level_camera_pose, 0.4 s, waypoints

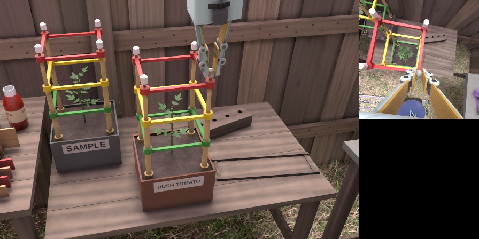R 93 472 915, 3 98 19, 97 -8 22, 18. Base. Camera 1000, 1 58 81, 100 -1 0
R523618479503598519597492522018 B500500500

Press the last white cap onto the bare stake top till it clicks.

R524618479503598519597493522033
